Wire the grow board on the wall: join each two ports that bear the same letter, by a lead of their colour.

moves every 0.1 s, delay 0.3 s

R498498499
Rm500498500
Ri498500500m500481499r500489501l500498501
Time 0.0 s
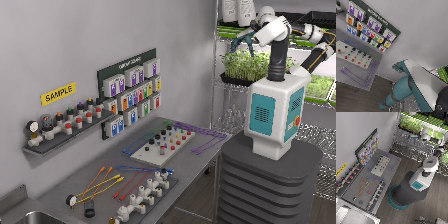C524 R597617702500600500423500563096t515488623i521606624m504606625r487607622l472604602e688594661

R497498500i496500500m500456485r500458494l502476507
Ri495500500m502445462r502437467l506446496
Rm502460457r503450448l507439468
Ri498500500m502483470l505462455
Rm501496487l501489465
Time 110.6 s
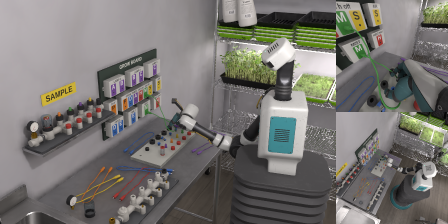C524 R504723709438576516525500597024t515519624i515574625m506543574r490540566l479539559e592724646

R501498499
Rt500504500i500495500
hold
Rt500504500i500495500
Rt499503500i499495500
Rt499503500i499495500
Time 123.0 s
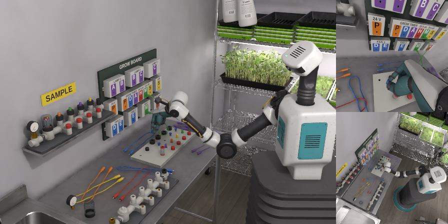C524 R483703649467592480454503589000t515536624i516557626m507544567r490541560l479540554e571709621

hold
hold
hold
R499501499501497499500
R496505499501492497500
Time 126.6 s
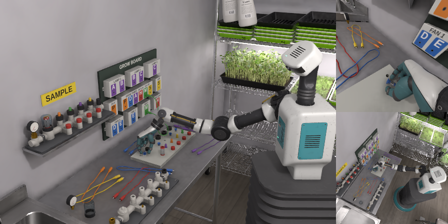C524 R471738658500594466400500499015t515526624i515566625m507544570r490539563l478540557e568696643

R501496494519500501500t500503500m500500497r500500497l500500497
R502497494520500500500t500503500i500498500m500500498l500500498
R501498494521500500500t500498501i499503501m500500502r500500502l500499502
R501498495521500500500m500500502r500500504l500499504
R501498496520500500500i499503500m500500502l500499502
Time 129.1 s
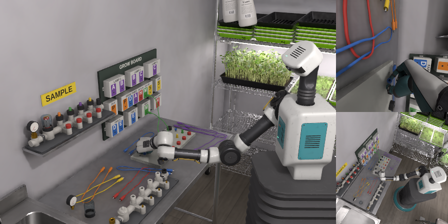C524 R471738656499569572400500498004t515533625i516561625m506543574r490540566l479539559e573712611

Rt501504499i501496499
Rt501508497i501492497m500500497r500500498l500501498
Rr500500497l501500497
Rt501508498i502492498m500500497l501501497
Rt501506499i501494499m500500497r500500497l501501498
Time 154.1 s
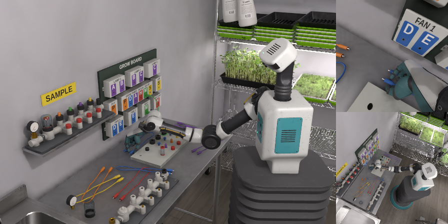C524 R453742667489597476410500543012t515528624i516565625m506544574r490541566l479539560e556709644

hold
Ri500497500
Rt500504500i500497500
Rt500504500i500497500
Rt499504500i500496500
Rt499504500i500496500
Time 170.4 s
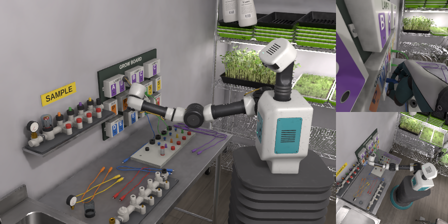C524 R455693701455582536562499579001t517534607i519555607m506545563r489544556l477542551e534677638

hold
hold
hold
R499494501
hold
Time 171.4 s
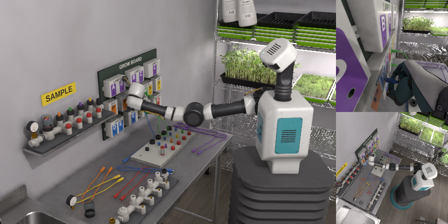C524 R455692701455582536562499578001t518534607i519556607m506545563r489544556l477542551e533675638

R493494504
R493495504500499502500t504524483i505478483
R494495504501498503500
R495496504501497502500
R496495502499498499500
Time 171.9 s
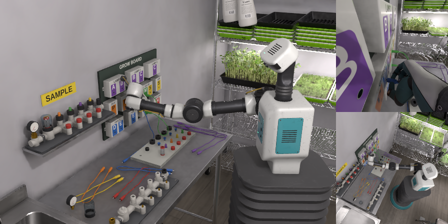C524 R453692701456582537563499577000t516535606i519556608m506545563r489544556l477542551e532670637

R495495501499501498500
R495495500499504499500
R496496499501504501500
R496497500502502504500
hold
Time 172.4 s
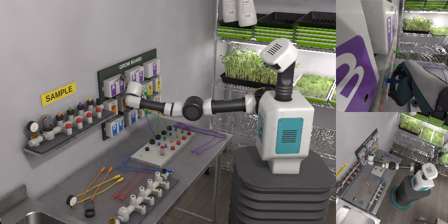C524 R452691702457582536563499578000t514536606i519556608m506545563r489544556l477542551e531668638

R497496501500498501500
R498496500499497499500
R500496499
R501496498
Rt507524483i505476482
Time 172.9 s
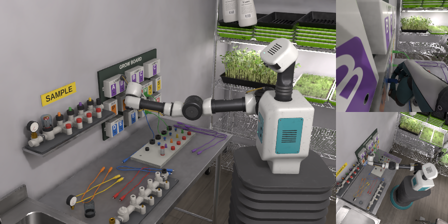C524 R452691702455581538564500577000t513536606i519556608m506545563r489544556l477542551e531667637

hold
hold
R501497498t507524484i505477483l501499500
R501498499t506517489i503484489m500499503r500498502l501498502
Rt504504498i500498497m500498507r500499503l501497505
Rt503495500i499507499m500500508r501498508l500499505
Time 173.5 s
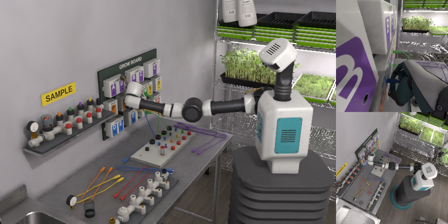C524 R452691702455582537564500577000t514536606i519556608m506545563r489544556l477542551e531669638

R503495498t504494501i499508500m500499504r501498508l501499504
R506492496t503493502i499507501m500500502r500499507
R512487493t501497500i500503501m500500502l501500502
R516483490t500500499m500500504r500500501l500500502
R518481489t499501499i500499500
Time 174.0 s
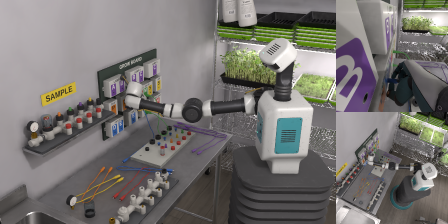C524 R453691702455581537563500577006t517532606i518562607m506544570r490541563l478540556e532670638

R516482490l500500501
R513486492l500500501
R509490495
R505494497
hold
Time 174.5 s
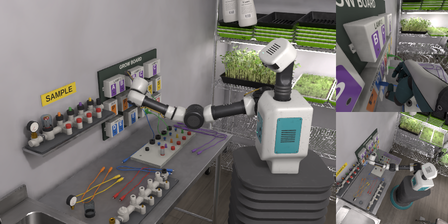C524 R459684698455581537563500577009t518529606i518564608m506543574r490540567l479539559e534678637

hold
R502498499
hold
hold
R504493497t500497500i500503500
R509487495501500500500
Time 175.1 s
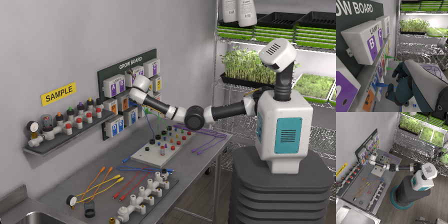C524 R462681697455581537563500577009t517530606i518564608m506543574r490540567l478539559e534679637

R517477490
R524471486500499500500
R522476483497492500500
R516489483495483501500
R503502485494477502500
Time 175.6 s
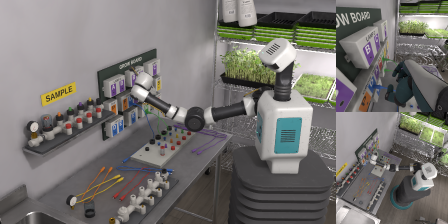C524 R466675695455581537563499578013t517527606i518567608m506543574r490540567l478539559e535681636

R491512487494474502500
R483517486496472502500
R481518483497471501500
R482519480498471500500
R483519479499472499500
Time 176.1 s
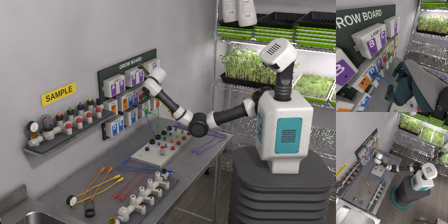C524 R468675686444582512532508594013t517527606i518567608m506543574r490540567l478539559e539689638

R484521478501471498500
R484522478502472498500
R485524477502472498500
R486525476503472498500
R488526476503472499500
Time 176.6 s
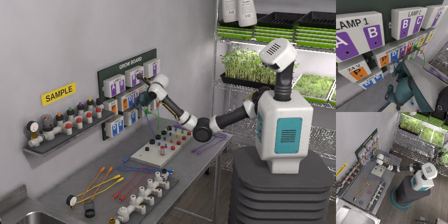C524 R458686675448583482481510598013t517527606i518567608m506543574r490540567l478539559e545697641

R488528475503472499500
R489531475504472501500
R489535474504472502500
R490543474503474503500
R490549475502479504500
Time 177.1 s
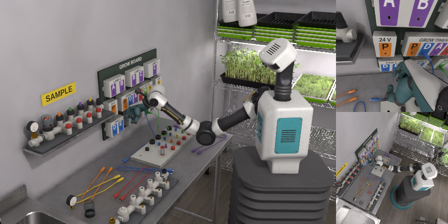C524 R451701662465586463436506576013t517527606i518567608m506543574r490540567l478539559e549702642

R493549482501487503500
R496544489
R498531494
R500520496
R501507498
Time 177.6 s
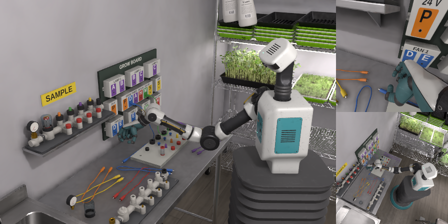C524 R447725651476587456412500548013t517527606i518567608m506543574r490540567l478539559e554708640

R501501499
hold
hold
R501502498
R502507495501501500500
R502514492500502500500
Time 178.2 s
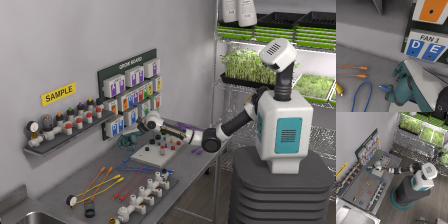C524 R446733650476586456413500549013t517527606i518567608m506543574r490540567l478539559e555710638

R502519490500503500500
R502523490500504501500
R502524492
R501518495
R501510498500501500500
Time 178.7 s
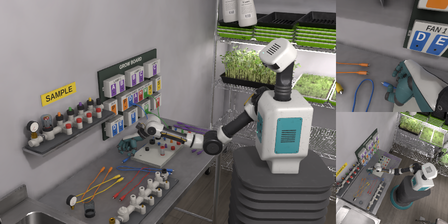C524 R446740647474587457414500551013t517527606i518567608m506543574r490540567l478539559e557712635

R501504499
hold
Ri499500500
Rl501499500
hold
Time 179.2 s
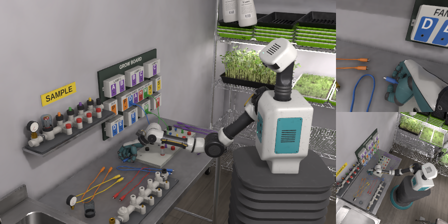C524 R446747645473586458415500553013t518527606i518567608m506543574r490540567l479539559e558714633

Rt499499501i500501500
hold
Rt499505500i500495500
Ri501495500
Ri501495500
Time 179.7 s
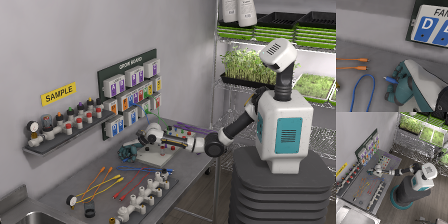C524 R446747645473586458415500553014t518527606i517567608m506543574r490540567l479539559e558714633

Rt500502500i501495500
Ri500495500
Rt500502500i500495500
Rt499503500i500495500
Rt499504500i500498500
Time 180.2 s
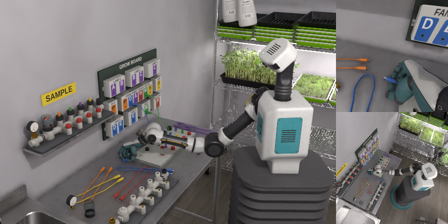C524 R446747645473586458415500553005t518531606i518561608m506543574r490540567l479539559e558714633

Rt500502499i501497499r500500499
Rt500507497i501492496m500500497r500500497l500500498
Rt501511494i502488493
Rt501512494m500500497r500500497l500500497
R502499498i502489494m500500497r500500497
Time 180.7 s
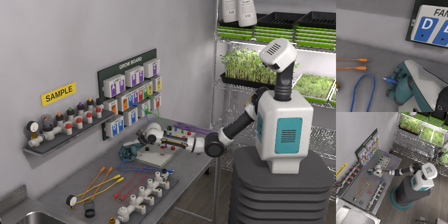C524 R446747645473586458415499553002t518533606i519557608m506543574r490540566l479539559e558714633

R502495498m500500497l501500497
R502490499m500500497r500500497
R502485499m500500497l500501498
R502481499t501509496i502491495m500500497r500500497l500500498
R501477499t500505498i501494497m500500497l500500498
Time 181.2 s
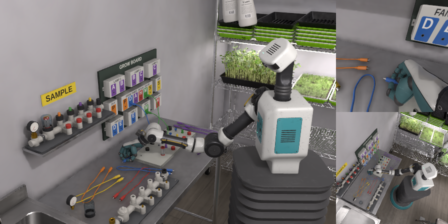C524 R446746645473586457415500553000t518534606i519556608m507543569r491540562l479539555e558714633

R500472500m500500497r499501497l500501498
R500471500m500501498
R501474499i501494497l500501499
R501481499m500501499r500501499l500501499
R501488499
